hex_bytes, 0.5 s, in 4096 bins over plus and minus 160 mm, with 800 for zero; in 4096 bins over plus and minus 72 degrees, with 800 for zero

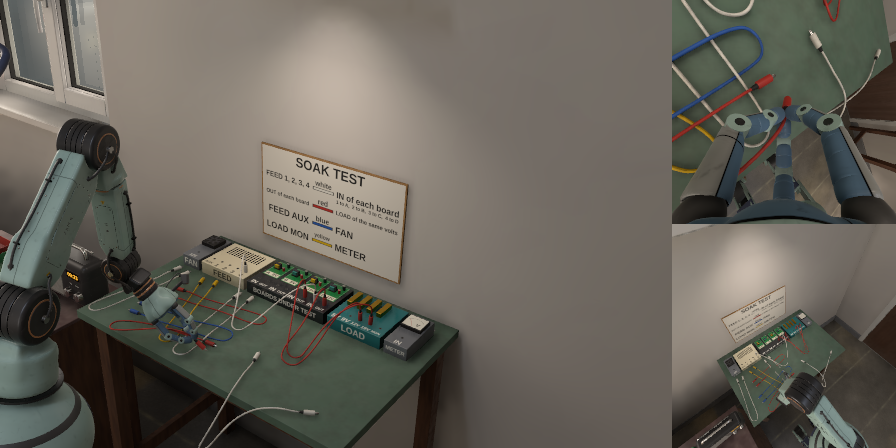R -338 1078 1490, 65 75 -13, 3 -19 -98, 2, tips 0 -7 146, 9 5 147, -8 4 147. Base. Camera 1131, 1 45 89, 100 -3 0

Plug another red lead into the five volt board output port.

91D8027489477078FDFFF800800800800800800800800800800800800
